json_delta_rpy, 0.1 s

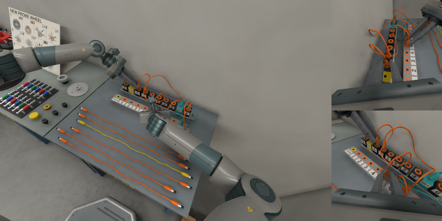R 688 -27 61, 64 43 -63, 56 -83 1, 22. L 778 123 94, 18 -69 -70, -97 -25 0, 22. Base. Camera 263 -249 682, 58 20 -79, 42 -90 8

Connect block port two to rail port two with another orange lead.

{"right": {"position": {"x": -4.3, "y": -4.1, "z": 15.4}, "rotation": {"roll": -0.7, "pitch": 0.6, "yaw": 0.2}}, "left": {"position": {"x": -2.3, "y": 5.0, "z": 14.0}, "rotation": {"roll": 0.7, "pitch": 0.1, "yaw": 0.0}}}
